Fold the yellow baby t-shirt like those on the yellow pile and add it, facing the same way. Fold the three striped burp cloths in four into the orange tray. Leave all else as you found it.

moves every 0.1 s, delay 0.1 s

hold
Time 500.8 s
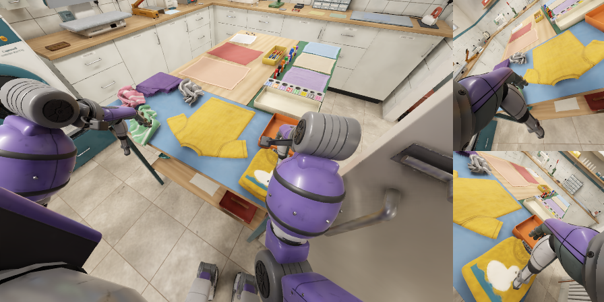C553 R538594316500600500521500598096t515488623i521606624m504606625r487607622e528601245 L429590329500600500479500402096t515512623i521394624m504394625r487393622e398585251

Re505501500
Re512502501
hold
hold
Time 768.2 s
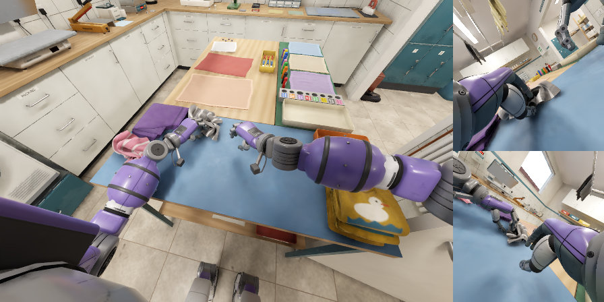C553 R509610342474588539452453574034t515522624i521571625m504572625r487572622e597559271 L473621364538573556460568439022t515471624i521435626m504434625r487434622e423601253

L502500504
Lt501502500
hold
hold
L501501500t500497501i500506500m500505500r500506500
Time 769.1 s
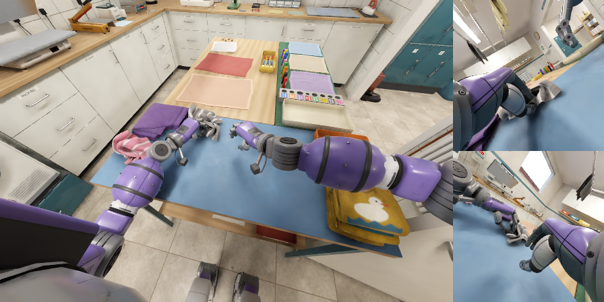C553 R509610342474588539452453574034t515522624i521571625m504572625r487572622e597559271 L473621366536573558461568438011t516466624i521441625m504440625r487440622e426602253

L500502501t499497500i500505500m500505500r500506499
L500502501t500496500i500507499m500505500r500506499
L500503501t500496500i500507499m500505500r500506500
Lt500496500m500505500
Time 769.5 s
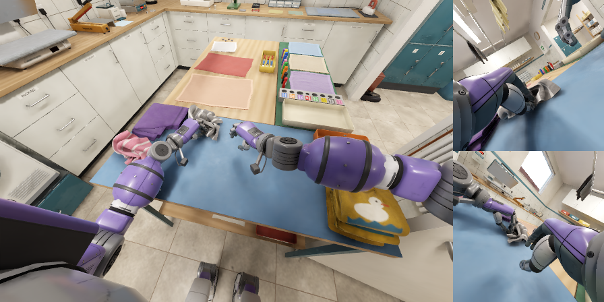C553 R509610342474588539452453574034t515522624i521571625m504572625r487572622e597559271 L473622366536573558461569438001t515462624i522446626m504446626r487448621e426602254

Lt500501500i499504499m500506500r500504500
Lm500507499
Lt500490497i499510497m501503498
Lt501482494i499514495m501504496
Lt502476490i498517493m501506495
hold
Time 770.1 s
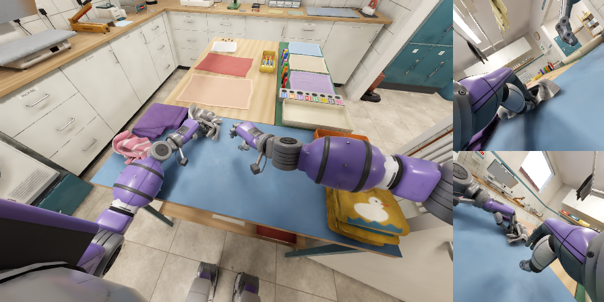C553 R509610342474588539452453574034t515522624i521571625m504572625r487572622e597559271 L473622366536573558461569438000t516461624i523447627m504448626r487453622e425602254

hold
R497500504500496500500t500503500i500497500m500497500r500497500 L500500500498499500500t502477491
R494500507500492500500t500505500i500495500m500495500r500495500 L499498500498498501500
R491500509500490500500t500505500i500495500m500495500r500495500 L498496500498498501500
R489501509500490500500t500505500i500495500m500495500r500496500 L496494500498498502500
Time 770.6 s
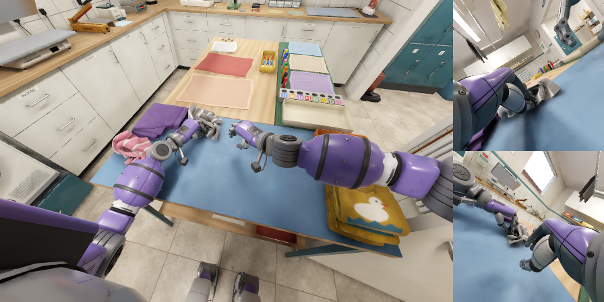C553 R507610344472588537446453570027t515525624i521568625m504568625r487568622e595556273 L473622366535574557462567436000t516460625i522446627m504448626r487453622e427603253

R488501510500490500500t500505499i500497499m500499500 L495494500497498502500
R488501511500490500500t500501500i500498500m500498500 L495495500497498501500
R488501512500490500500t500505499i500497500 L494495500498498501500
R487501512500490500500t501510498i500494499m500496499 L494496500498498501500
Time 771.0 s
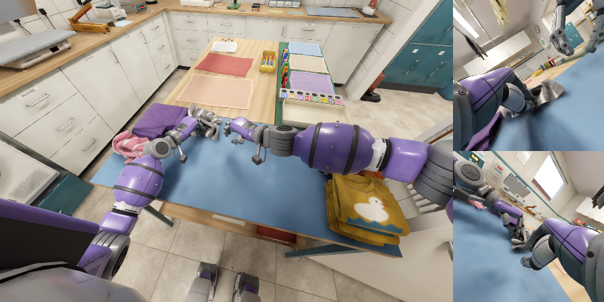C553 R502611348466588533436453561020t515530624i521564625m504565625r487565622e590552279 L471620366531577555462564433000t516460625i522446627m504448626r487453622e430603252

R487500512500490500500t500499500i500501500m500499500 L493496500498498501500
R487501512500490500500m500501500 L493496500498498501500
R488501511500490500500 L493497500498498502500
R489501511500490500500 L494498499498498502500
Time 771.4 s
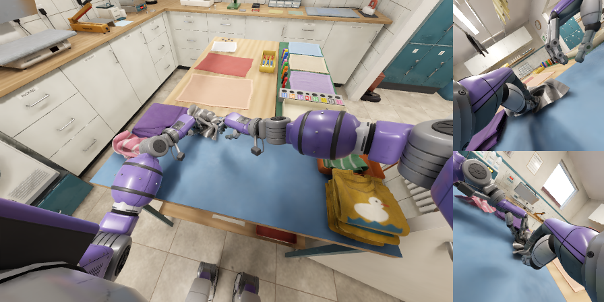C553 R496611353462588527428453551018t515531624i521564625m504564625r487565622e582548286 L468618366529579554463561430000t516460625i522446627m504448626r487453622e431604252

R491501509500490500500 L495499500498499501500
R492501507500491500500 L496500500
R495500504500494500500 L497499500
hold
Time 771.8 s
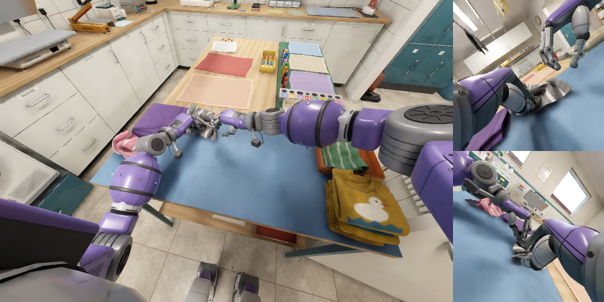C553 R493611356459588522422453541020t515529624i521564625m504565625r487565622e576546289 L466618366527581553463559428000t516460625i522446627m504448625r487453622e430604252

hold
hold
R498503502
R495505503
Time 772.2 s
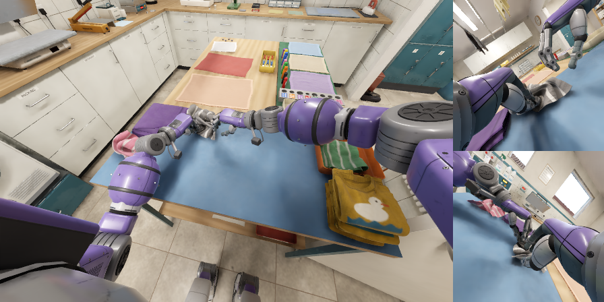C553 R492611357458588522421453540020t515529624i521564625m504565625r487565622e574546290 L466617366527581553463559428000t516460625i522446627m504448625r487453622e430604252

R493508503
R494509502
R496512502
R496512502
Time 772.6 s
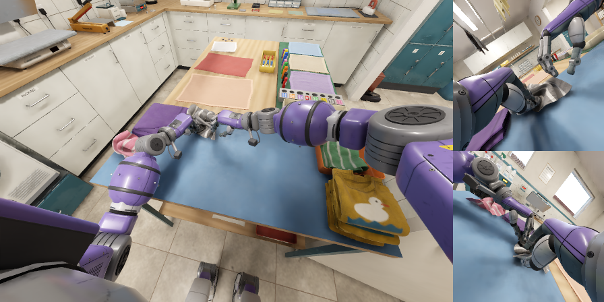C553 R490614358458588521421453540020t515529624i521564625m504565625r487565622e572549290 L466617366527581553463559428000t516460625i522446627m504448625r487453622e430604252

R497513501
R498512500
R500510500
R500508500
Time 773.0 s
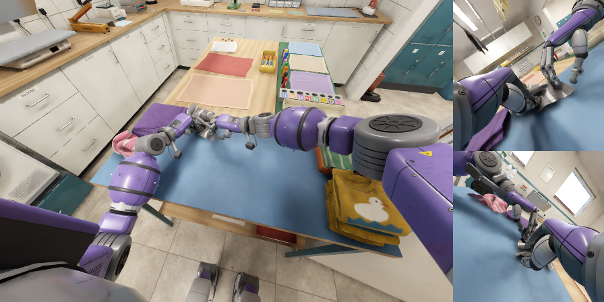C553 R488620358458588521421453540020t515529624i521564625m504565625r487565622e568554290 L466617366527581553463559428000t516460625i522446627m504448625r487453622e430604252

R500505501
hold
hold
R499501500t500501501i500498500m500498500r500497500
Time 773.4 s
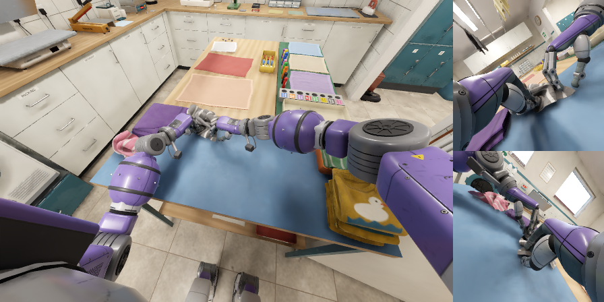C553 R489621358458588522421453540019t515530624i521564625m504565625r487565622e567555290 L466617366527581553463559428000t516460625i522446627m504448625r487453622e430604252

R498500501t500503501i500495500m500495500r500495500
R497500501t500503500r500495500
R497499501t500504500i500495500m500495500r500494500
R498499501t500505500i500495500m500495500r500495500
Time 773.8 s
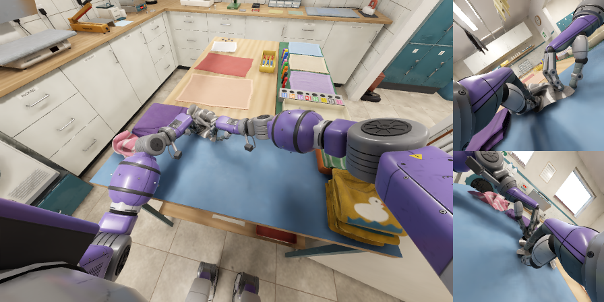C553 R488621358458588521421453540012t515533624i521560625m504560625r487560622e567555290 L466618366527581553463559428000t516460625i522446627m504448625r487453622e430604252

R498498502i500495500m500495500r500494500
R498499502t499504500i500495500m500495500r500494500
R498499501t499505500i500495500m500495500r500494500
Rt500505500i500494500m500495500r500494500
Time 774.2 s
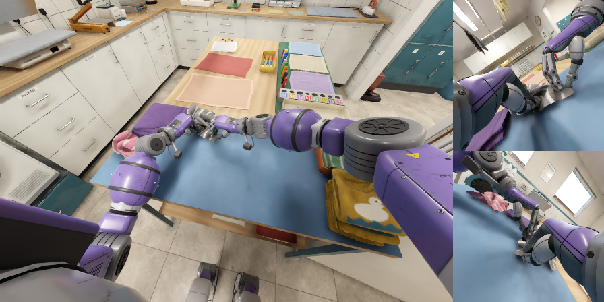C553 R487621359458588522421453540001t515538624i521554626m504554625r487553622e566554290 L466617366527581553463559428000t516460625i522446627m504448625r487453622e430604252

Rt500505500i500494499m500495500r500495500
Rt500506500i500494499m500495500
Rm500496500
Rt501507498m500498499
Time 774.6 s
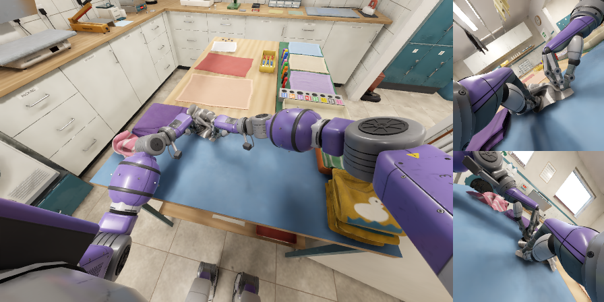C553 R487621359458588522421453540000t514541626i521550626m504549626r487547622e566554290 L466617366527581553463559428000t516460625i522446627m504448625r487453622e430604252

Rt502516494i499491496m501495497
Rt503525490i498487494m501493496
Rt503527489i498485493m501492496e502506498
Rt504527490e503511496
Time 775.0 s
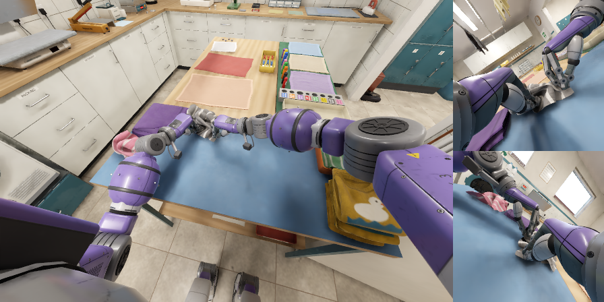C553 R487621359458588522421453540000t513541625i519548624m504547625r487547622e566555290 L466617366527581553463559428000t516460625i522446627m504448625r487453622e430604252

Re503512495
Re502512495
Re501513494
Re501514494
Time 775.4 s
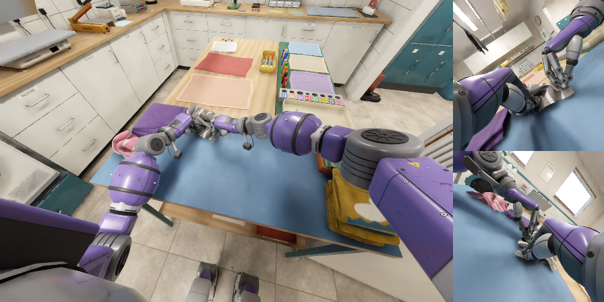C553 R487621359458588521421453540000t513542626i521547624m505548626r487547622e567560288 L466617366527581553463559428000t516460625i522446627m504448625r487453622e430604252

Re500514494
Re499515493
Re498515493
Re497517492
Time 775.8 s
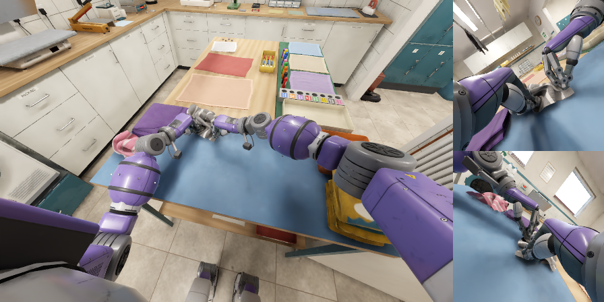C553 R487621359458588521421453540000t513542626i521547624m505548626r487547622e567565285 L466617366527581553463559428000t516460625i522446627m504448625r487453622e430604252

Re496518492
R499500500e494518491
Re492519491
Re490519490
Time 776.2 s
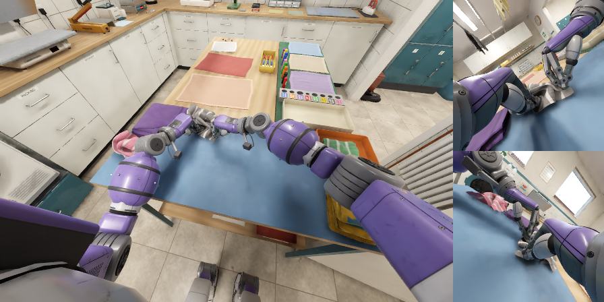C553 R487620359458588521421453540000t513542626i521547624m505548626r487547622e565574281 L466617366527581553463559428000t516460625i522446627m504448625r487453622e430604252

R500500500e487518490
Re485518489
hold
hold
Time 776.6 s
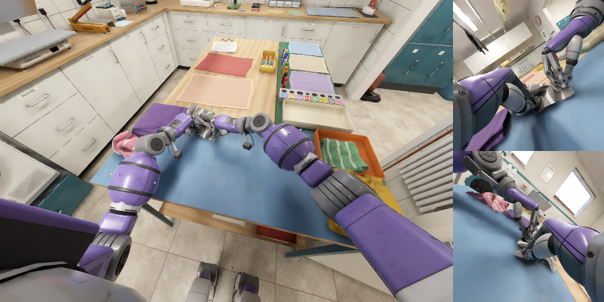C553 R487621359458588521421453540000t513542626i521547624m505548626r487547622e560580277 L466617366527581553463559428000t516460625i522446627m504448625r487453622e430604252

hold
hold
hold
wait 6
R504495499499503501500e505504496 L500495500499500500500
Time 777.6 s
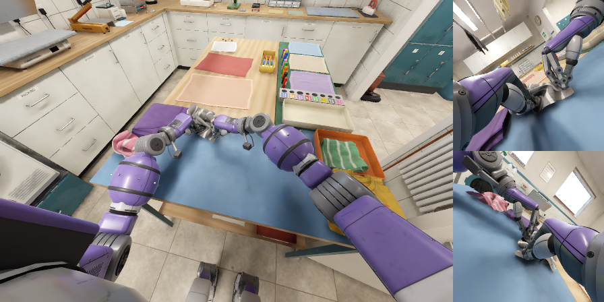C553 R487621359458588522421453540000t513542626i521547624m505548626r487547622e560580277 L466617366527581553463559428000t516460625i522446627m504448625r487453622e430604252

R507489497499505501500 L500490499499500501500
R509486496499506501500 L501485499499500501500
R510484497500507502500 L502485499499501501500
R511484497500507502500 L502484499
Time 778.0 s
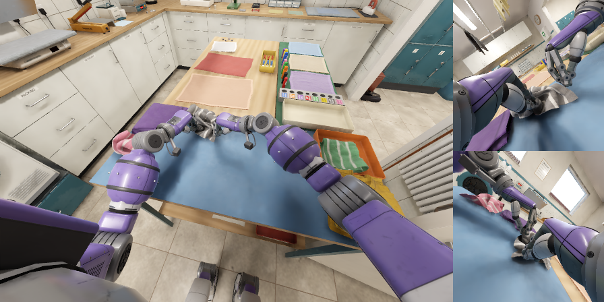C553 R489616358458588523425452546000t513542626i521547624m505548626r487547622e564581275 L466613365526582552463558427000t516460625i522446627m504448625r487453622e431604253

R511483496499507502500 L502483499499501500500
R512481496499506501500 L502482499498500500500
R513480497499506501500t502501499i500503501m499503500r500504500 L502481499498500501500
R514479497499507502500 L503480499
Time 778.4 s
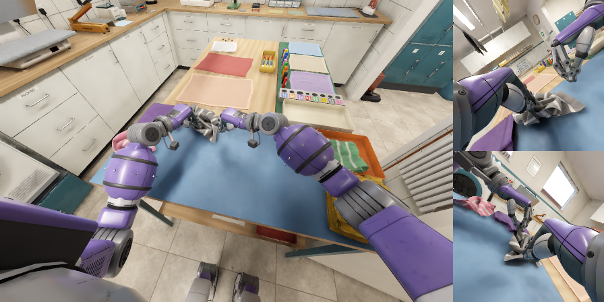C553 R495607357459587527432451554000t513542626i521548625m505548626r487548622e574580271 L467604365526583549461556426000t516460625i522446627m504448625r487453622e431603256

R514480496499507502500 L504480499499501501500
R516479496500506501500t501503498e511502491 L505479499
R516479496500506501500t501504498i499498499m500500499e506506489 L505479499499501501500
R517479496499506502500m500499499e503509489 L506478499
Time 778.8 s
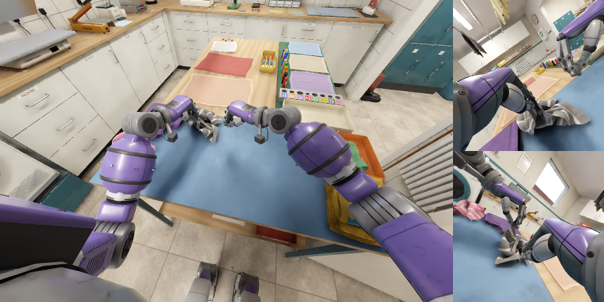C553 R502598355460586531439450561000t514542624i521551626m504550625r487551622e579581267 L469596364525584548460554426000t516460625i522446627m504448625r487453622e431602260

R518478497499507502500t501505499i499497499e500509490 L507478499499501500500
R519478498499507501500t501506499e497510491 L508478499498501500500
R520477498499507501500e495510492 L509476500
R520479497499506501500t502505499i500497499e491511492 L510479500499500501500
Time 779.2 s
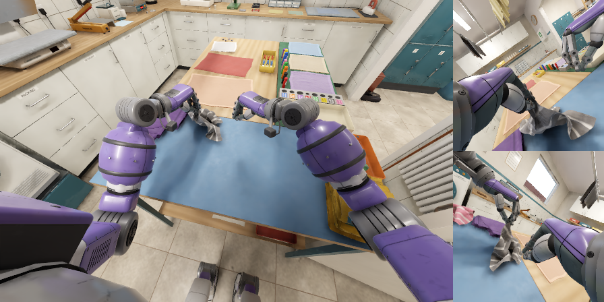C553 R509589354461586533445450567000t514542625i521551626m504550625r487551622e579584264 L472587364526585546459553426000t516460625i522446627m504449625r487453622e432601264

R520477498500506502500t501503499i500498499e487511494 L510478500499500501500
R521478498500506502500e485511495 L511477500499501501500
R522480498499507501500i500498499e485509498 L512478500
R522479499499507501500t501504498e486506501 L513478500499501500500
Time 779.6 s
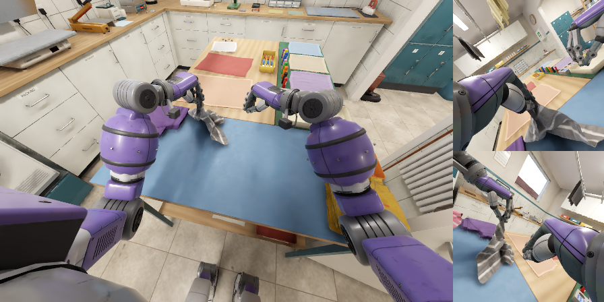C553 R519579353462585536454449573000t514542625i521552626m504550625r487551622e573590261 L477577364525586545458551425000t516460625i522446627m504449625r487453622e435598273

R523478499499507501500i500497499e486504503 L514479500
R523480499499506501500e487502504 L515480501498501501500
R524480499499506501500t501505499e489500505 L516480501
R524481500499507501500e491499506 L516482501
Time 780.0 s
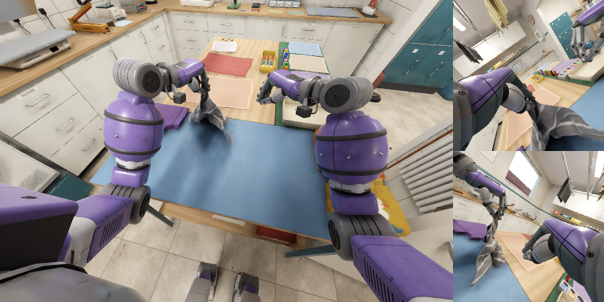C553 R529571353464585539462449577000t514542624i521551626m504550625r487551622e567591262 L483568364524587543456549425000t516460625i522446627m504449625r487453622e438594282

R524481500500507502500e492498507 L517483502499500501500
R524483501500507502500t501504499e493497507 L518483502
R524484501499506501500e494495508 L518484502499501500500
R524485501499506501500e495494509 L518486502499501500500
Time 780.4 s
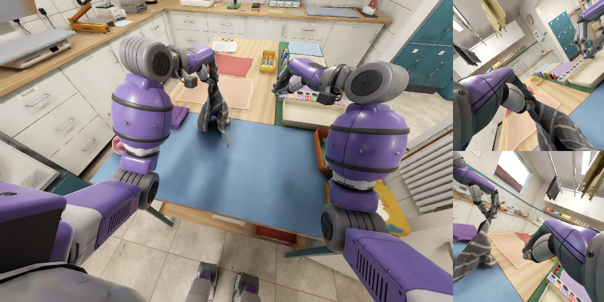C553 R540563353466584541471449581000t514543625i521552626m504550625r487551622e564590265 L490561365524588541456548424000t516460625i522446627m504449625r487453622e444589289

R524486501499507501500e497495508 L518488502499501501500
R523488502499507501500e498495507 L518490502e507489513
R523489502499506501500i500498499e499494507 L519490503499501500500e501487514
R523490502500504501500 L518491503e503487513
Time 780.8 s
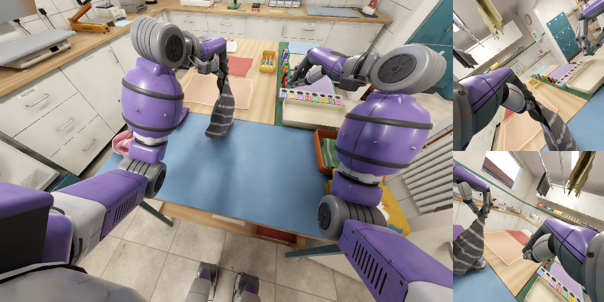C553 R550558354468584543480449584000t514543625i521552626m504550625r487551622e563587269 L498557366524589540454546424000t516460625i522446627m504449625r487453622e447584294

R523492503 L518493503499501501500e508490510
R522494503t501504498 L518495503499501501500e505489510
R521494503i500497499 L517496503e500488510
R519496502 L515497503499500500500e502490508
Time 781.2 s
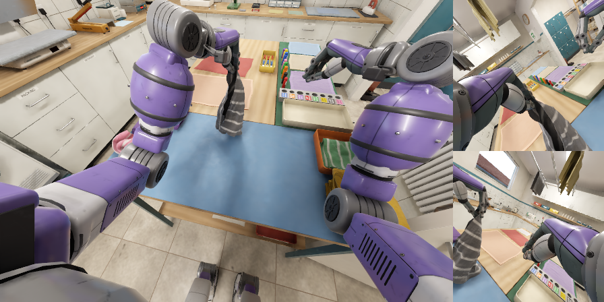C553 R559555355468584544482449584000t514543624i522552625m504550625r487551622e568584270 L505554367523590538453544424000t516460625i522446627m504449625r487453622e448580298

R519496503 L514497503499500500500
R518499503 L514498502498501500500
R515500502 L513499502499501501500e503493506
R509499501 Le499494505
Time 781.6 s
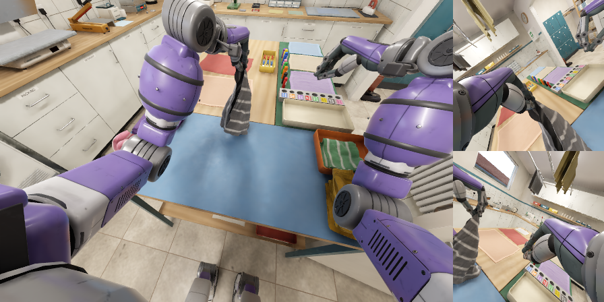C553 R566554356468584544482449584000t514543624i522551625m504550625r487551622e571582271 L511553368523590536452543423000t516460625i522446627m504449625r487453622e451577300

L501500501
hold
hold
hold
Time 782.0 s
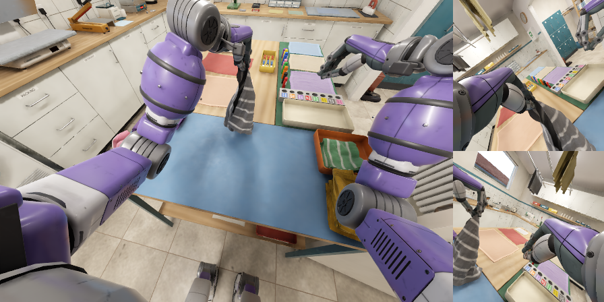C553 R567553356469584544482449584000t514543624i522551625m504550625r487551622e572581271 L512553368522590536452543423000t516460625i522446627m504449625r487453622e451576302

hold
hold
hold
hold
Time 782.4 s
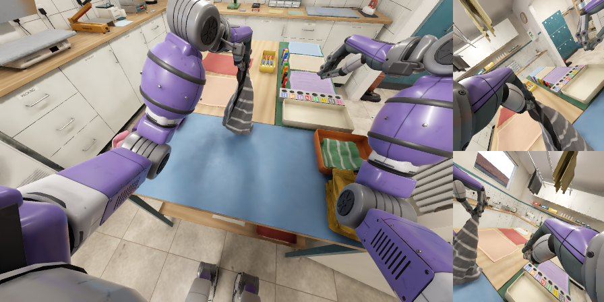C553 R567554356469584544482449584000t514543624i522551625m504550625r487551622e572582271 L512553368522590536452543423000t516460625i522446627m504449625r487453622e451576301

hold
hold
hold
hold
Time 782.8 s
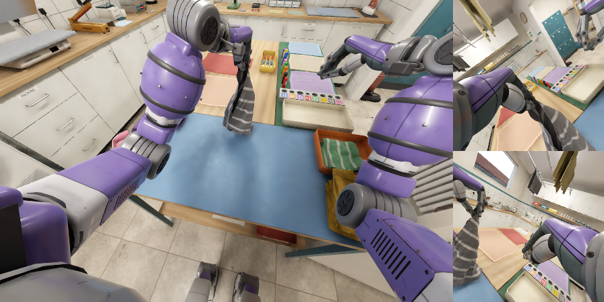C553 R567554356469584544482449584000t514543624i522551625m504550625r487551622e572582271 L512553368522590536452543423000t516460625i522446627m504449625r487453622e451576301

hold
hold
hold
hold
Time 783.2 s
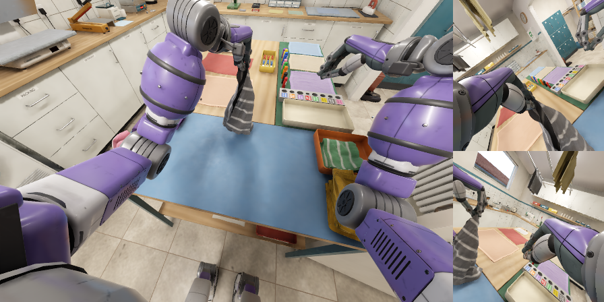C553 R567554356469584544482449584000t514543624i522551625m504550625r487551622e572582271 L512553368522590536452543423000t516460625i522446627m504449625r487453622e451576301

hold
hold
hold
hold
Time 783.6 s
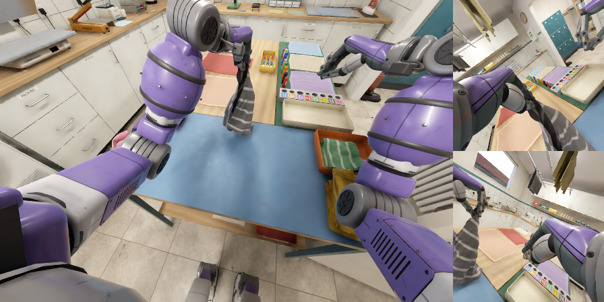C553 R567554356469584544482449584000t514543624i522551625m504550625r487551622e572582271 L512553368522590536452543423000t516460625i522446627m504449625r487453622e451576301

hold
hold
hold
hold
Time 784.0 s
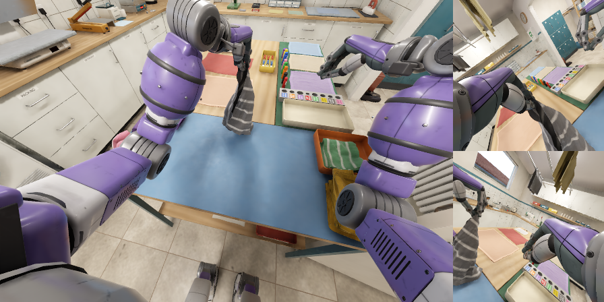C553 R567554356469584544482449584000t514543624i522551625m504550625r487551622e572582271 L512553368522590536452543423000t516460625i522446627m504449625r487453622e451576301

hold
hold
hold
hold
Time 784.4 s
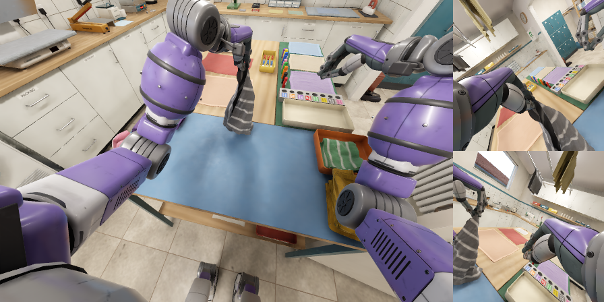C553 R567554356469584544482449584000t514543624i522551625m504550625r487551622e572582271 L512553368522590536452543423000t516460625i522446627m504449625r487453622e451576301

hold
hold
R499499500501499499500
R496498500504497498500
R492496500508495498500e501504495
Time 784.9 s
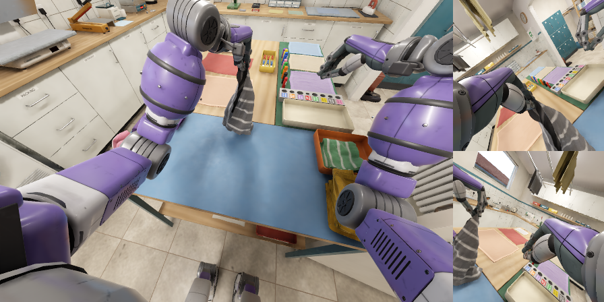C553 R567553356469584545480448583000t514543624i522551625m504550625r487551622e572582271 L512553368522590536452543423000t516460625i522446627m504449625r487453622e451576301

R487493499513492497500e502507492
R484490498517490496500e503508489
R481488496520489496500e502510487
R479484493524488497500e503511485
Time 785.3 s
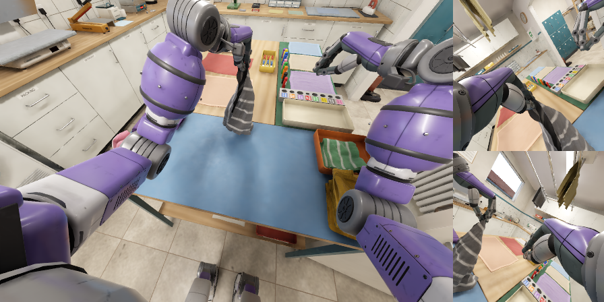C553 R562550356467577555470436571000t514543624i522551625m504550625r487551622e573584268 L512553368522590536452543423000t516460625i522446627m504449625r487453622e451576301

R477482490527488498500e503513482
R477479486529490500500e504514479
R479476482530492503500e504514477
R484475479530495506500e504514475
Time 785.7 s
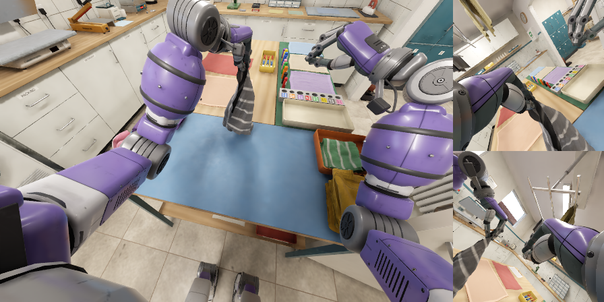C553 R551540352458549576458415532000t514543624i522551625m504550625r487551622e575591258 L512554368522590536452543423000t516460625i522446627m504449625r487453622e451576301

R490474477529499510500e504514473
R498477477526504513500e504513471
R506483479521508515500e503513470
R514490483514512517500e503511470
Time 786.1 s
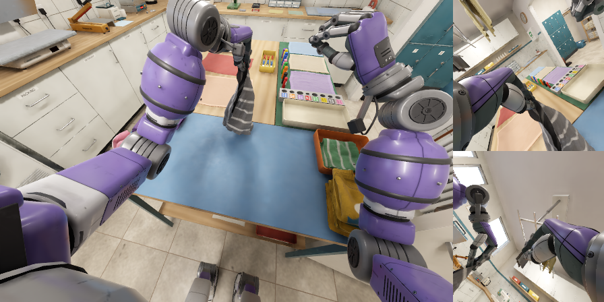C553 R548529343455509589472404495000t514543624i522551625m504550625r487551622e577596246 L512554368522590536452543423000t516460625i522446627m504449625r487453622e451576301

R521501488507516519500e503510468
R524513494499518518500e502508469
R525528499491518516500
R522542502483518513500e502505469
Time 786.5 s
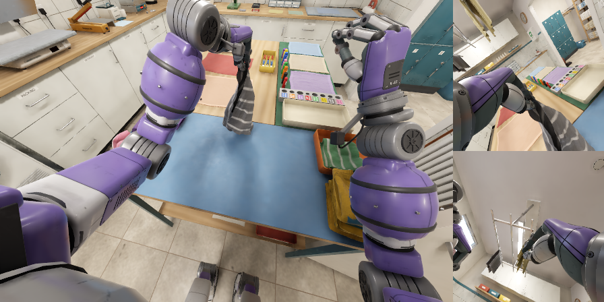C553 R557529339474494596493401492000t514543624i522551625m504550625r487551622e579599236 L512553368522590536452543423000t516460625i522446627m504449625r487453622e451576302

R516554501476516509500e504503470
R508566499470512506500e504501470
R499573494468507502500e503500472
R492573488467503499500e504498474
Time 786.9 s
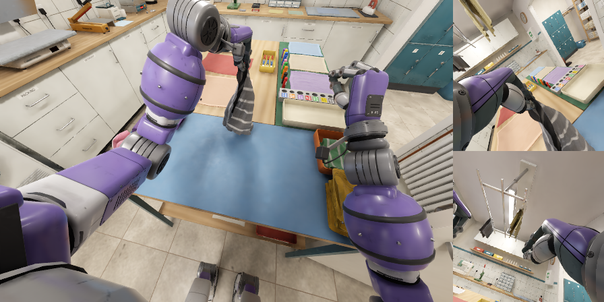C553 R564552339495523597509403524000t514543624i522551625m504550625r487551622e580600223 L512554368522590536452543423000t516460625i522446627m504449625r487453622e451576301

R485571481467499497500e504498477
R481566476468496495500e504497480
R479559472471493495500e504497482
R480548471475491495500e504496485
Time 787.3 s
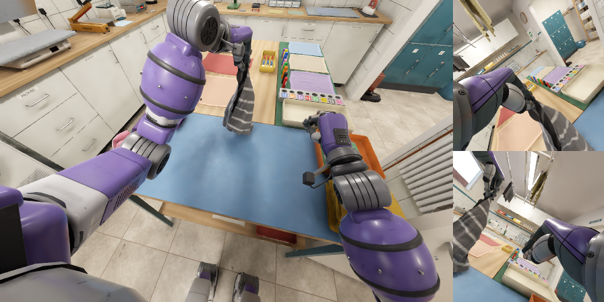C553 R558587329497569572503428569000t514543624i522551625m504550625r487551622e581599211 L512553368522590536452543423000t516460625i522446627m504449625r487453622e451576302

R481539473480491496500e503497488
R484528477484492497500e503497492
R489520483488494498500e503498495
R494510490494496499500e502498497
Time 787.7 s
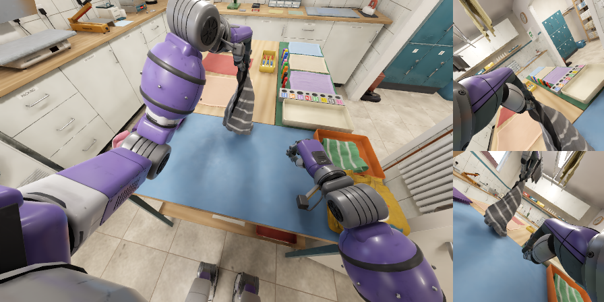C553 R551602319494585552491448585000t514543624i522551625m504550625r487551622e582599207 L512554368522590536452543423000t516460625i522446627m504449625r487453622e451576301

R498505496e501500498
R500501499e501500500
Re500500501
R500499501500500500500
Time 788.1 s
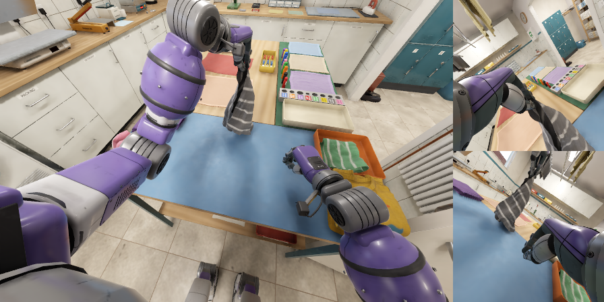C553 R549605315493588547488453587000t514543624i522551625m504550625r487551622e582598206 L512553368522590536452543423000t516460625i522446627m504449625r487453622e451576301

R500500500
hold
R500500500
hold
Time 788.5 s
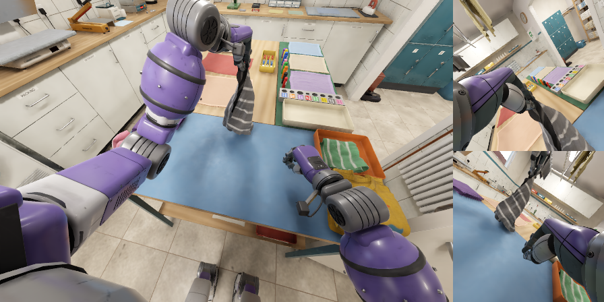C553 R549605316493588547488453587000t514543624i522551625m504550625r487551622e582598206 L512553368522590536452543423000t516460625i522446627m504449625r487453622e451576302

hold
L502500496499497500500e500498501
L504500493499494500500e500498501
L505500490499493500500e500498501
L505501488499493501500e501498501
